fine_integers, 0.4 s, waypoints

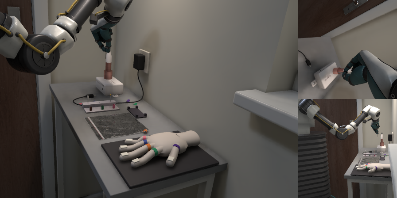R 613 -182 186, 42 1 -91, 10 99 6, 0, tips 15 37 124, 16 56 125, 6 44 74, -10 40 66, -21 39 59. Base. Camera -149 -781 345, 83 44 -34, 49 -87 9
61268,-18229,18556,1603,27051,531,0,1529,3736,12402,1611,5559,12525,646,4378,7391,-993,4022,6569,-2144,3902,5927,0,0,0

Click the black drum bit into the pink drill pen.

67802,-14339,22539,1562,27054,388,0,1521,4130,12332,1707,5164,12445,646,4378,7091,-993,4022,6270,-2050,3905,5578,-4,-7,3
